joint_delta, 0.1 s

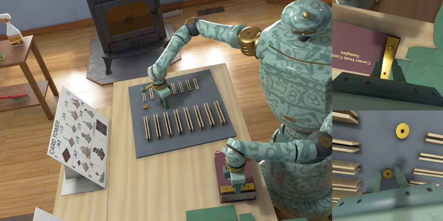R joints 84 92 -92 97 112 -85 -133, 385 -560 20, -1 -1 -100, -29 -96 1, 38. L joints 84 3 -64 58 106 -125 46, 605 38 76, 0 -1 -100, 72 69 -1, 25. Torso joints 249. Base. Camera 1254 543 1257, -46 -58 -67, -68 72 -16

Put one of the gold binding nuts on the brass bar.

R499499499500498503500500 L498498500494493505493475 B500500500
